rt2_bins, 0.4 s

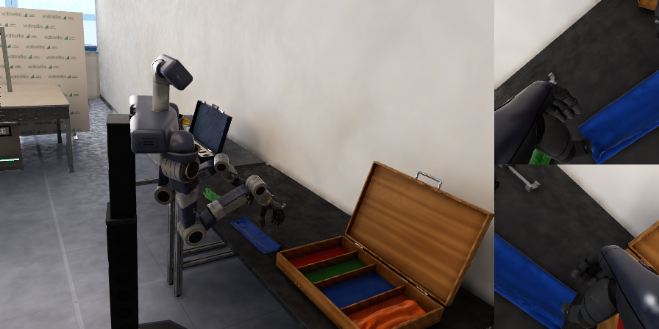R 485 -53 972, -2 5 -100, 93 38 0, 41, tips 15 19 124, 21 74 125, 4 75 125, -12 76 122, -27 78 109. L 425 138 972, 2 -5 -100, -98 -21 -1, 41, tips 15 -19 124, 21 -74 125, 4 -74 125, -13 -76 122, -27 -78 110. Base. Camera -83 -1466 1799, 28 89 -35, 96 -27 8

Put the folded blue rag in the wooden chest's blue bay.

0 134 127 103 128 128 128 149 128 128 128 128 128 128 128 128 128 128 128 128 128 128 128 135 127 102 128 128 128 146 128 128 128 128 128 128 128 128 128 128 128 128 128 128 128 128 128 128
